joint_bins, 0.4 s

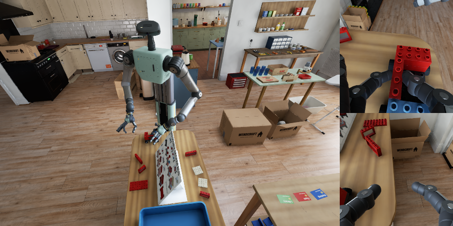R joints -8 30 -45 110 7 -30 107, 461 -37 919, 70 44 -57, 55 -84 3, 47, tips 0 -33 144, 23 102 129, 0 31 146, -23 102 129. L joints -27 26 -5 104 -39 -8 95, 379 143 873, 53 -64 -56, -78 -62 -2, 9, tips 0 16 144, 23 -85 143, 0 -11 146, -23 -85 143. Torso joints 921. Base. Camera 1146 782 1883, -69 -40 -61, -48 88 -3

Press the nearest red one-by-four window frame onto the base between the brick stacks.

128 128 128 128 128 128 128 95 128 128 128 128 128 128 128 128 128 128 128 128 129 127 127 123 129 131 125 0 128 128 128 128 128 128 128 128 128 128 128 128 128 128 128 128
